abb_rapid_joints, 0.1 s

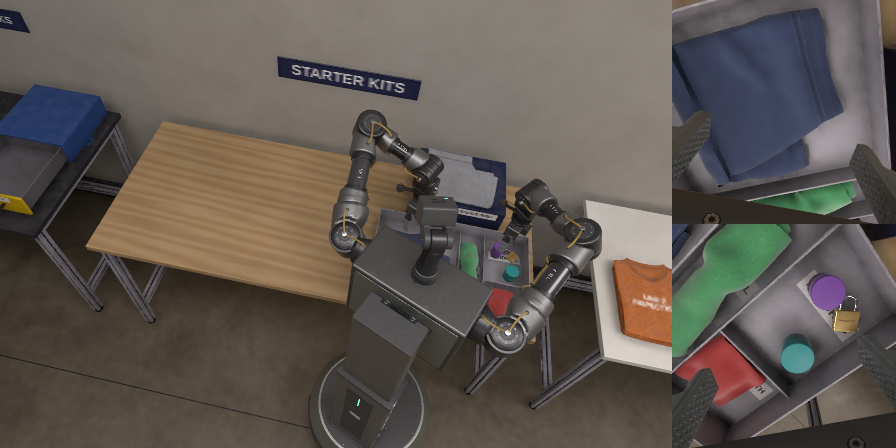R joints 106 12 -114 81 -72 19 -108, 585 -135 209, 0 0 -100, 100 -5 0, 110. L joints 114 28 -110 125 -71 12 92, 434 188 232, 0 0 -100, 100 -6 0, 109. Torso joints 769. Base. Camera -650 -149 1681, 49 31 -81, 59 -81 5
T_ROB_R: MoveAbsJ [106.3,12.3,-113.8,81.5,-72.3,18.9,-108.3], vmax, fine, tool0;
T_ROB_R: g_MoveTo 110.0;
T_ROB_L: MoveAbsJ [113.5,28.1,-110.1,125.1,-71.1,12.1,92.0], vmax, fine, tool0;
T_ROB_L: g_MoveTo 109.5;
Set_torso [769.2];
Set_base [0.0,0.0,0.0];

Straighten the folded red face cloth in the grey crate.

Stop;
